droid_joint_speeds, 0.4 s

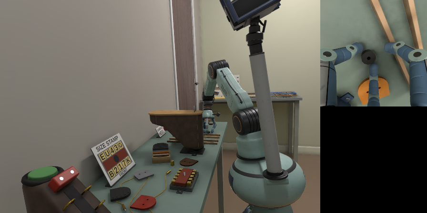R joints 68 39 88 15 66 -103, 200 -449 21, 1 29 -96, 89 43 14, 43, tips 0 -30 147, 25 15 147, -25 15 147. Torso joints 276. Base. Camera 89 1107 485, 27 -95 -17, -96 -26 -8

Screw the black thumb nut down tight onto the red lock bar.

[-0.08, -0.25, 0.41, -0.14, -0.66, 0.12, 0.70, 0.000, 0.000, 0.000, 0.000, 0.000, 0.000, 0.000, 0.000, 0.000, 0.000, 0.000, 0.000, 0.000]
